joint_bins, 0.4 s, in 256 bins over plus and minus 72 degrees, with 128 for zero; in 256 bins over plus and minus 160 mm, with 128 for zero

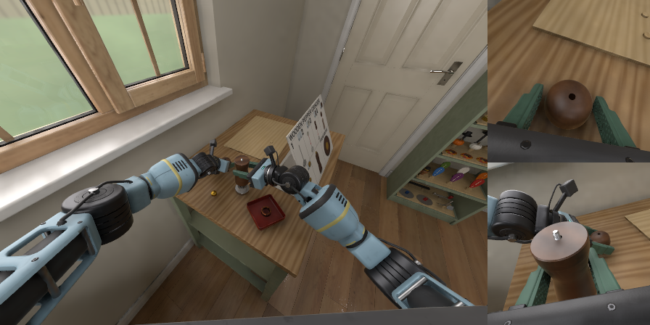R joints 57 20 -40 94 -125 38 -18, 608 -11 127, 57 75 -34, 79 -61 0, 46. L joints 92 10 -92 45 -128 22 32, 756 59 20, 70 -33 -63, -43 -90 -1, 66. Torso joints 431. Base. Camera 183 -3 565, 72 -3 -69, -4 -100 0

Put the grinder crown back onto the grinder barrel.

126 128 126 124 131 123 123 84 128 128 128 128 128 128 128 153 128 128 128 128
